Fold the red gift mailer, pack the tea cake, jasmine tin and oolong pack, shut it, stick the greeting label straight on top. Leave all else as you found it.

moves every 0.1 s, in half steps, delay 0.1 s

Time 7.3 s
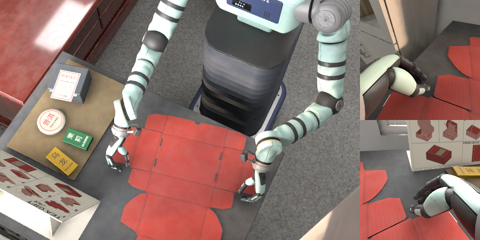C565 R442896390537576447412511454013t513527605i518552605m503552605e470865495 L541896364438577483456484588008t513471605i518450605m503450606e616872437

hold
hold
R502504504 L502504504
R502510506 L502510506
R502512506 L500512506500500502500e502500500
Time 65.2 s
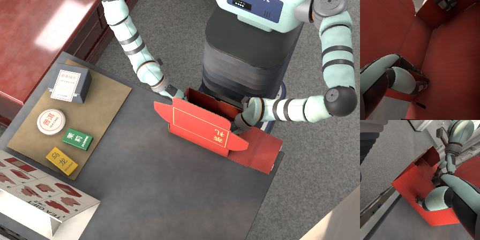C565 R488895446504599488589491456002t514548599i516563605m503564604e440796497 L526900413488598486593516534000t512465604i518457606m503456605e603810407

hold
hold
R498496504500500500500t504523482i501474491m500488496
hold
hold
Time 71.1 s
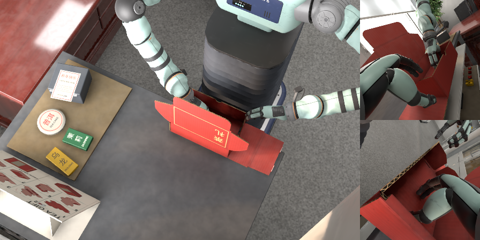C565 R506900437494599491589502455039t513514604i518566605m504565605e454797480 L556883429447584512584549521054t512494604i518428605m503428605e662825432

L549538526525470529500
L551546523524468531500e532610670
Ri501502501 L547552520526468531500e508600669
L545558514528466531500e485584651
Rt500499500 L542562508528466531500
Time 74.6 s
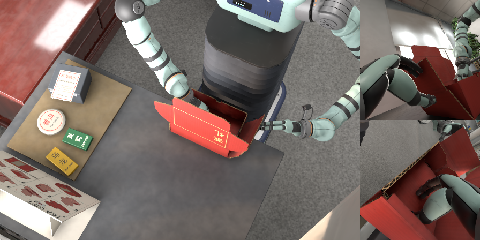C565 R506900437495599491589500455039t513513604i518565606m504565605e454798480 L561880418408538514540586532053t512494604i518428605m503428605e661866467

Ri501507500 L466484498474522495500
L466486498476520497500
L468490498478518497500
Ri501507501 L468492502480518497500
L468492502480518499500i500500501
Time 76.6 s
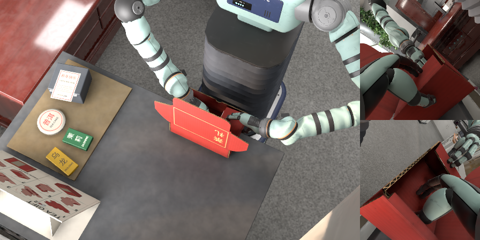C565 R506900437495599491589500455040t513513604i518566605m504565605e453798480 L538887422460591510580540456054t512494604i517428605m503427605e642839422

L494520504486500469500m500501501
L494520504484498469500
L494520504486498469500i501501500
L496514502489498477500
Lm500501500
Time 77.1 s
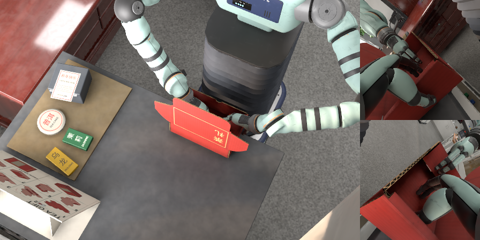C565 R506900437495599491589500455040t513513604i518566605m504565605e453798480 L537893422486599498587511453054t512494604i518427606m504428606e633830414

Li500501500
L502500500
Lt500498501i499500500
L502500500t500493501
L504502498i500499500
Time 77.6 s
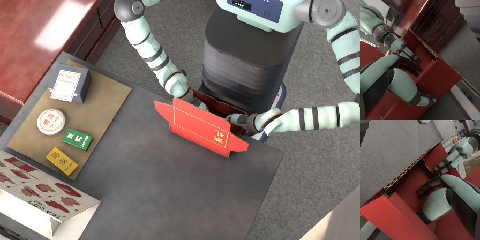C565 R506900437495599491589500455040t513513604i518566605m504565605e453798480 L538893422488599497588509453053t512493604i518427606m504428606e631829413

Ri501507501 L506502498t500495500
L506502496t500496500
Ri500506501 L506504496m500501500
L508506496t500496500i500499500m500501500
L508506496
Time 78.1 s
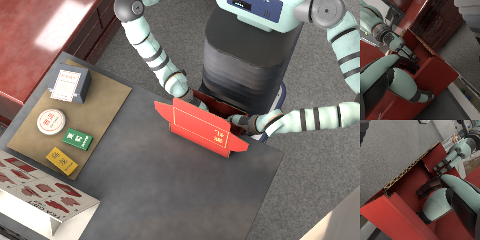C565 R506900437495599491589500455040t513513604i518566606m504565605e453798480 L539894421488599497588509453047t513486605i518426605m504427606e632829414

Ri501506500 L506506496t500497500m500501500
L506506496t500496500m500501500
L508506498
L508504498t500496500
L506502496t500496500m500500499
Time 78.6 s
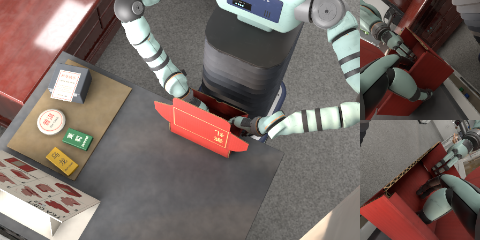C565 R506900437495599491589500455040t513513604i518566605m504565605e453798480 L541896420488599497588509453043t513481605i518425605m504426606e633830414

L506500496t500496500
L508498496t500496500
L510496496t500496500i499500500m500501500
L512494495m500501500
L510492495t500497500m500501500
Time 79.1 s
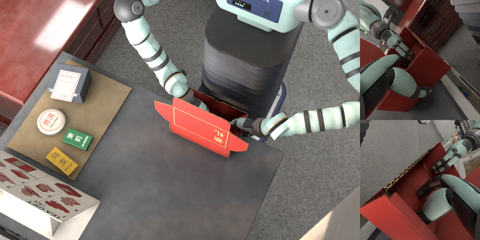C565 R506900437495599491589500455040t513513604i518566605m504565605e453798480 L543896419488599497588509453040t513476605i518423605m504424605e635830415

L508492496t500497500i501500500m500501500
Lt500496500i501500500m500501500
Lm500501500
Lt500496500i500501500m500501500
Lt499496500m500501500
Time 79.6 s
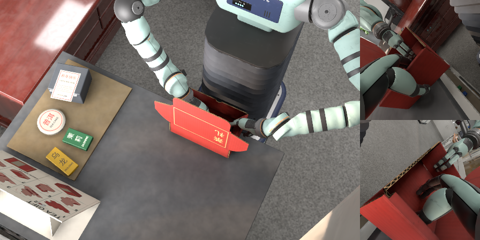C565 R506900437495599491589500455040t513513604i518566605m504565605e453798480 L544895419488599497588509453037t513471605i518422605m504422605e636829415

Lt499496500m500501500
Lt500496499m500501500
Ri502505501 Lt500495499m500501500
Lm500501500
Lt502485494i500513501m500506500
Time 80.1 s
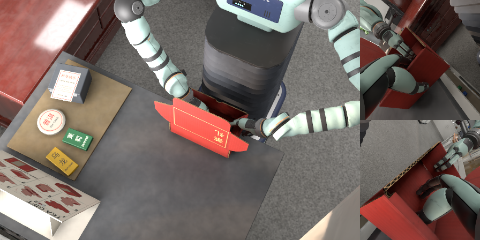C565 R506900437495599491589500455040t513513604i518566605m504565605e453798480 L544895419488599497588509453032t513465604i518421605m504422605e636829415

Lt504473484i499524499m500513499
L502498500t506467476i499532496m500517498
L504496498t505471478m500512498
L504494498t505471479i499528495m500512498
Ri501505500
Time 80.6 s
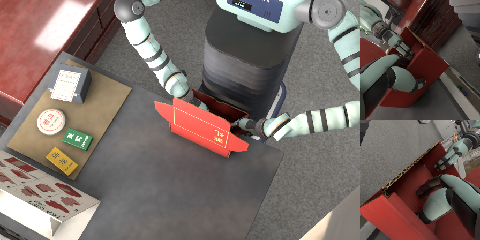C565 R506900437495599491589500455040t513513604i518566606m504565605e453798480 L544895418488599497588509453017t514457601i518428606m503427605e637829415

Li499528494
Lt505470479i500527494m500512498
Ri500504501 Lt505469478i500526493m500511497
Ri500504501 Lt505468479m500509498
L498494504t504470481i499521494m500509498
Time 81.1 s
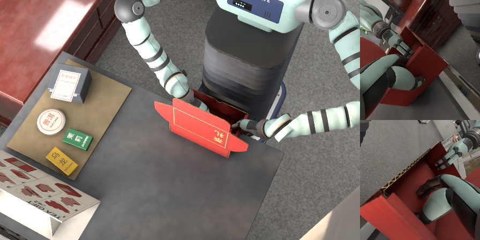C565 R506900437495599491589500455040t513513604i518565605m504565605e453798480 L545895418488599497588509453003t514452600i518437605m503436604e637829416

Lt504470480
Lt505470478
Lt505469477i500522493m501510497
L494500504502500502500t502482489i500513497m501506498
L490506505506500506500t500498499i500501500m500501500
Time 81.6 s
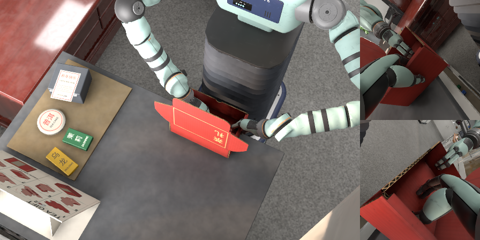C565 R507900437495599491589500455040t513513604i518565605m504565605e453798480 L545895418488599497588509453003t514452602i517436605m503436604e637828416

L486512509507500510500t500501500i500499500m499499500
L481518511507500512500
Ri501506501 L484518509508502508500i500499500m500499500
L488516507504502504500m500501500
L492516506t501489496m500503500
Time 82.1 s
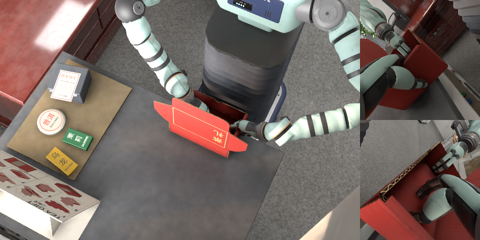C565 R506900437495599491589500455039t513513604i518563605m504565605e453798480 L543898419480598503586519453014t512462605i517436605m503435604e637834417

Ri501508501 L496516506t502486495m500504500
L496518504t502484494m500505500
Ri501509501 L496520504t503482493m500505500
L496520504t503480492m500505500
Ri501509501 L496520504t504478491m500505500
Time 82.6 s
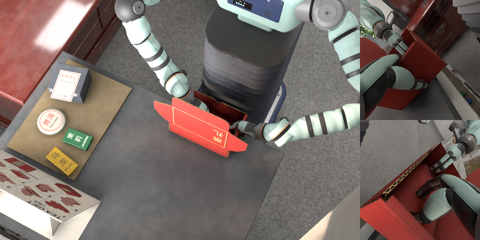C565 R506900437495599491589500455039t513513604i517564605m504565605e454799480 L543900419480598502587518454012t511463605i517435605m503441604e636835417

Lt504476490m500504500
Ri501510501 Lt504475488m500504500
Ri502510501 Lt504473487i500501500m500504500
Lt505472485
Lt505470484m501504499
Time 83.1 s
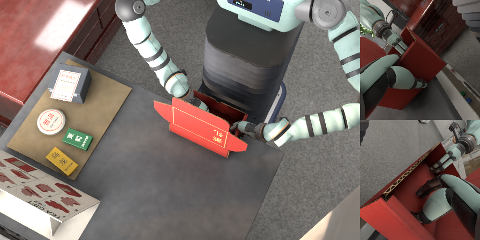C565 R506900437495599490589500455039t513513604i517564605m504565605e454799480 L543900419481598502587518454010t512462605i517435605m503445605e636835417

Ri502511500 Lt505469482i499502500m501505498
Lt505468482
hold
R500488502t500505500i500498501m500495500 L496516506502500502500t504476490i501509499m500506498
R500450502i500496500 L496510504500498498500t506466482i501520495m500511496
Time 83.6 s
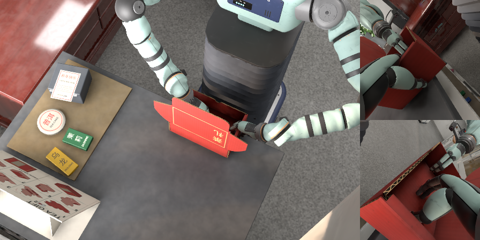C565 R506900437495599491589500455040t513513604i518566605m504565605e454799480 L543900419482598501587517454009t511461605i516436605m503444605e636835417

R498426500502506502500i499490500 L496504504496496494500t509459471i501527491m501517493
R500430502502514500500t500504500m500496500 L498498504494494492500i500521492
R500440502502520498500t500504500i500495500m500496500 L494496494496494494500
R500442502500522498500 L485496473498494498500t508461472
R504456498502532498500t499500500m499500500 L480496459500494500500
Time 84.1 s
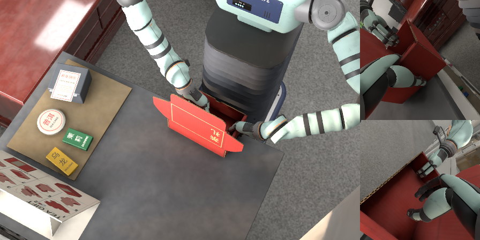C565 R506883437494600493583501445026t513519604i518558606m504558605e455783483 L541900417487599498590511457003t512458604i519443604m505441606e635832415

R512478493504550496500t500509498i500492498m500497499 L480496459500494500500
R517492489504564496500t500501500i500499500m500499500 L482498463500494500500
R519498487502568496500t501506499i500496499m500498500e495532488 L484498467500494500500
R519498487502566496500t500498501i500504501m500501501e511530479 L487498471500494500500
R519496487502566496500e523522471 L489498475500494500500
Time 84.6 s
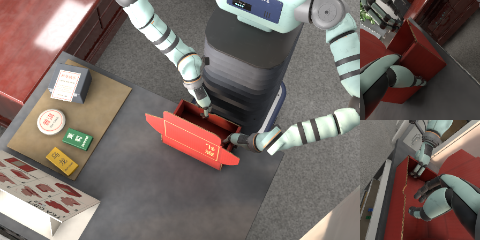C565 R510879434495600499545501411018t513524604i518553605m504556605e454784484 L537900406487599497592511462003t512458604i519443604m505441606e629833414

R519496487502566496500e532516468 L493498484500494500500
R521498487502566496500e546508462
R521498487502568496500
R519496487502568496500
R514498491502552498500
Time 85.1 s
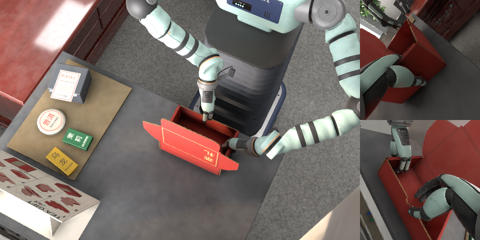C565 R515878430500600504483504402022t513522604i518557606m504557605e464786476 L535900403488599497593511465003t512458604i519443604m505441606e627834414

R508498496500524500500
hold
hold
hold
hold
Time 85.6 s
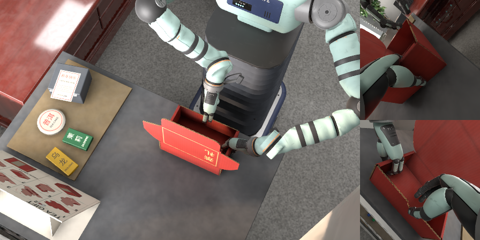C565 R516878429502600505466505406022t513522604i518557606m504557605e470786472 L535900403488599497593511465003t512458604i519443604m505442606e627834414

hold
R498498504 L500498504
R498498506
hold
L500496504500500500500
Lt509462472m499519491
R504498500
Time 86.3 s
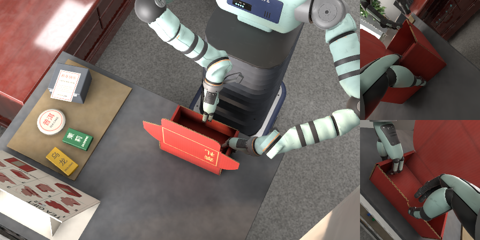C565 R516878430502600505466505406022t513522604i518557606m504557605e470786472 L536900403487599497593511465003t512458604i519443604m505442606e627834414

R525508487
R545522474500498500500
R547540472
R539554480
R527564487498498498500e529558479
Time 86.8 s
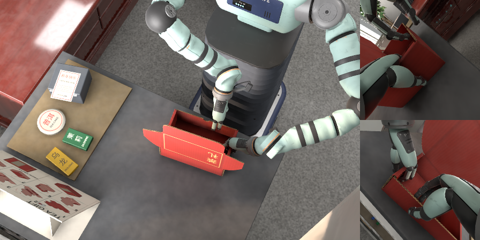C565 R525885424501600505467505406022t513522605i518557606m504557605e477792467 L536900403488599497593510465003t513458604i518443604m503442605e627834414

R514568495498496498500
R504558500
R500544502
R500522502
R500508506
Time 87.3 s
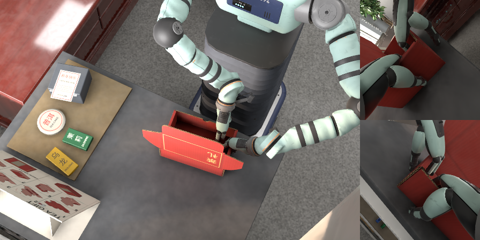C565 R528900422502600504469505405021t513522605i518555605m504556605e482806464 L535900403488599497593510465003t513458604i518443604m503443605e627834413

hold
hold
L500494502t503478489i499511497m500509497
Ri500502501 L500490502t499500500i500501500m500501500
L500488502t500501500i500499500m500499500
Ri500503501 L500482502t500501500i500498500m500498500
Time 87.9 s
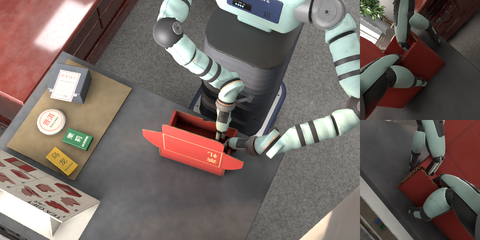C565 R528900422502600503469504405021t513522605i518555605m504556605e482806464 L535899403488599497593510465006t512460605i518442605m503442606e627834413

L500460502t501501499m500498499
L498438502t501502499i500498500m500498499
L498426502t501514499i500491500m500493499e508454492
Ri501503501 L500422500504498504500t500527499i500485501m500488500
L504424490517492519500t499528500i500481500m500484500
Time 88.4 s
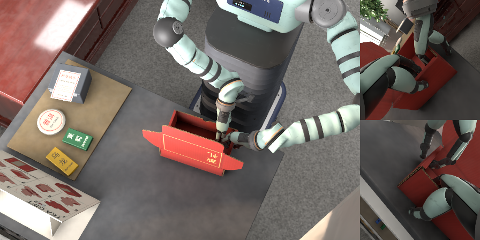C565 R528900422502600503469504405021t513522605i517556605m504556605e482806464 L535885403487599497593511465018t514467604i518436605m503437605e629826412

Ri501504501m499501501 L509430480532484534500t499522500i500485500m500486500
L511434471538478542500i500492500m500493500
L510436466540478546500i500499500m500499500
R500508504 L506438464540478546500i500503500m500503500
L502442462540478544500i500504500m500504500
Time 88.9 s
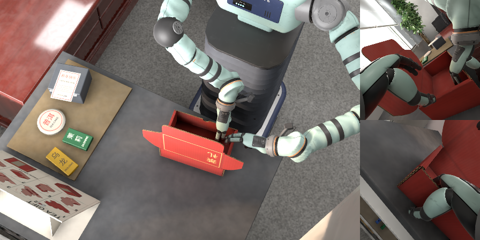C565 R528900422502600503469504405021t513522605i518556605m503556605e482806464 L537866397454586521587549490059t513493604i518419605m503423605e639830417

L496444458540476546500i500504500m500504500
Ri500504501m500502501 L492448458540476546500i500504500m500503500
L482452459542476546500i500505500
Ri501505501 L470458462542476546500i500504500
Ri501505501 L453468474540476544500
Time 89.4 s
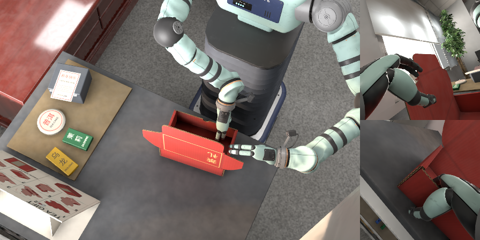C565 R528900422502600503469504405021t513522605i517556605m503556605e482806464 L533850386419548533558576530054t512493604i518426605m503427605e638845422

Rm501502501 L440480489540476544500
L435492509540476546500
L439502525536478544500
L459502522513486531500
L480496509485494515500
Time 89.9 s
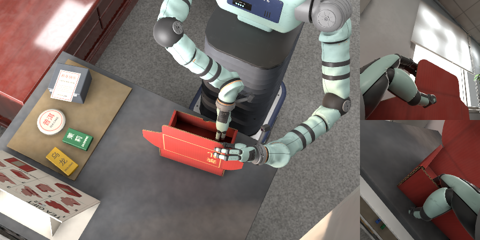C565 R528900422502600503469504405021t513522605i518556605m504556605e482806464 L518846386403502525518575563053t513493604i518428605m503427605e621868434

L490494502474498509500e464508504
L494494502472500507500
Ri500505502 L494492502470500507500
L494492502470500507500
L496496504470500507500
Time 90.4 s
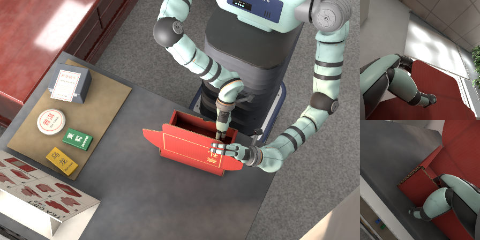C565 R528900422502600503469504405021t513522605i518556605m504557605e482806464 L515844387403500523510590542053t512493604i518428605m503427605e611871435

Ri500506501 L500498504470500507500
Rm499502501 L502498504470500509500i500501500
L502496504468500508500
L504498504468502506500i500501500
Rm500501501 L504498504468502506500i500501500
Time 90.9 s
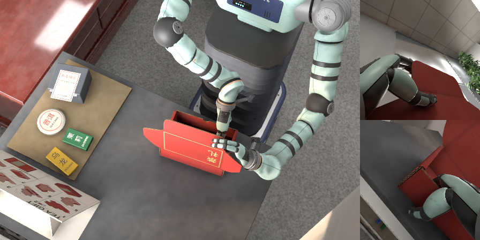C565 R528900422502600503469504405022t513522605i517557605m503557605e482806464 L516844388403500522503599514054t514494604i517428605m503427605e607868433

L504498506470498505500t497500501
L504498506472496505500
L504500504472498505500t494499500
L504500504472498505500t492499500
Ri501505501 L504500504472496505500t494497500i501504500m500502500
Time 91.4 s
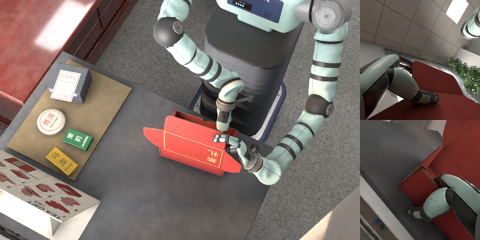C565 R528900422502600503469504405022t513522605i517557606m504558605e482806464 L517844389402500520498599489053t518493605i516428605m503427605e605865430

Rm499500501 L504500504472494507500t495495500i501505500
L506502506468494506500t495495499i501505500m500503500
L508504506466492504500t495495499i501504500m500503500
L508504506464490504500t494495499i501505500m500504500
L508506506464490504500i501506500m500505500
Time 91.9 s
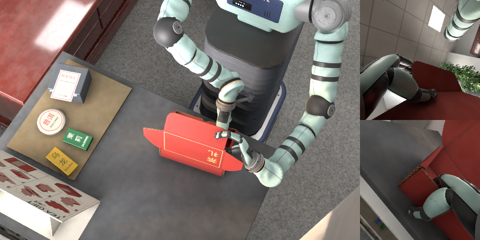C565 R528900422502600503469504405022t513522605i518557606m503557605e482806464 L518845390401500514495592462042t519486604i516432605m503431605e605864428

L508508506468492502500
Rm501500500 L506510506472492503500t494504500i501500500m501500500
L506512506474490503500t495507501i501494501m500495500
L508514506474490501500t496508501
L508522506474490501500t496502500i501504500m500504500
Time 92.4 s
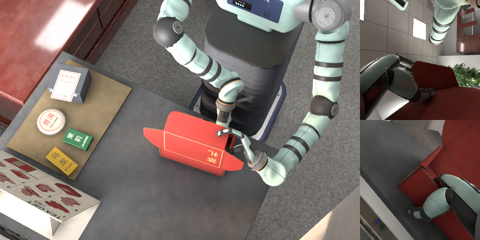C565 R528900422502600503469504405022t513522605i518557606m504557605e482806464 L520848392400500505497579439039t517483604i517432606m504432605e608863428

L508532506478488499500
Rm499500500 L504540504494492500500
L500546502510496498500
Ri500504500 L496544498524498499500
L494538496530500499500
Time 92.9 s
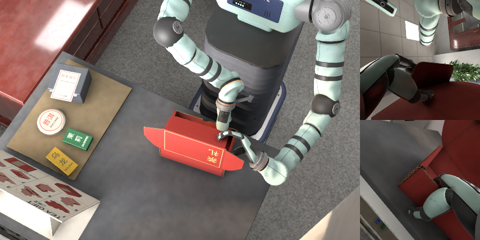C565 R528900422502600503469504405022t513522605i518557605m503557605e482806464 L521857393400500499501576435038t513484604i517432606m503435606e610866430

L494524498522500499500t500501500
L498508502t500507500i500496499m500497499
Rm500500501 L502482506492500498500t500509500i500492499m500494499
Ri501503502 L504460508486500497500i501491500m500493499
L502452508502502498500t500504500i501495500e508500502
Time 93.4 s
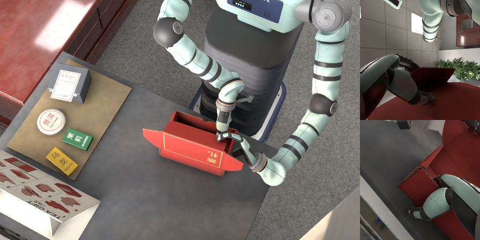C565 R528900422502600503469504405022t513522605i518557605m503556605e482806464 L521858393400500499501581441050t513491604i517428605m503429605e609868432

Rm501501501 L500456506520504501500m500499500
L498472504518504501500m500501500
Ri500504501 Li500501500
Li500502500
hold
